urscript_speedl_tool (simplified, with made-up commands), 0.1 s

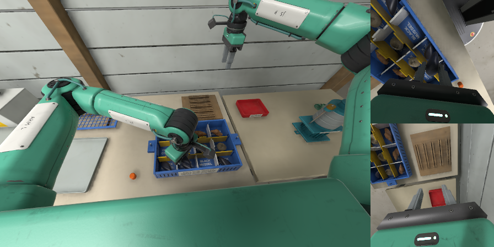R 188 277 569, 0 100 1, -10 -1 100, 50. L -11 463 191, -1 100 1, -65 0 -76, 32. Base. Camera 579, 0 79 61, 100 0 0

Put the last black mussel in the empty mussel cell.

right: speedl(in_tool([0.000, 0.000, 0.000, 0.00, 0.00, 0.00]), a=5)
right: rq_move(140)
left: speedl(in_tool([0.183, -0.207, 0.005, 0.04, 0.00, 0.15]), a=5)
left: rq_move(192)
set_base([0.000, 0.000, 0.00])
